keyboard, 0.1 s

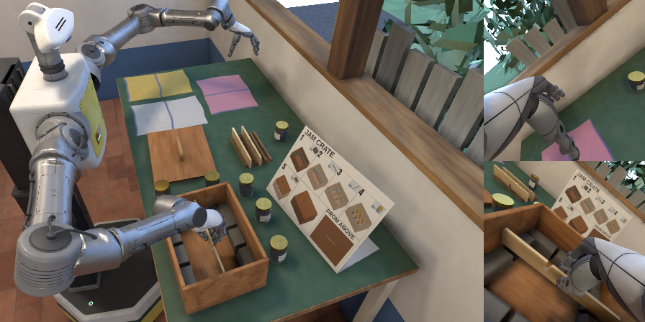R -80 935 658, 0 100 1, 89 0 46, 2, tips 17 39 134, 25 58 135, 6 57 134, -12 56 131. L 24 743 1513, 0 100 0, -96 0 -28, 104, tips 9 10 133, 25 -112 135, 6 -113 135, -11 -113 131. Base. Camera 1046, 2 68 73, 100 -2 0

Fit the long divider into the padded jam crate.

R> f3 x2
